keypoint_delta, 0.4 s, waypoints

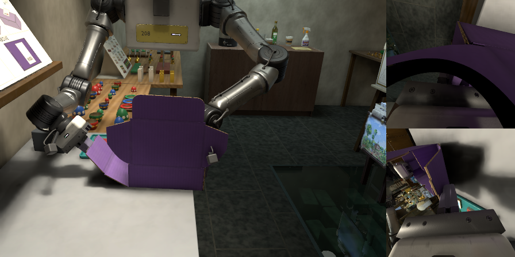R -280 437 854, 73 69 1, -69 73 -1, 0. L 44 494 855, -2 100 0, -100 -2 -1, 9. Base. Camera 1340, 1 38 92, 100 -4 0

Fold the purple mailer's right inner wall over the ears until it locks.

R507501499541449501484524499 L499500500512501500494500500 B500500500
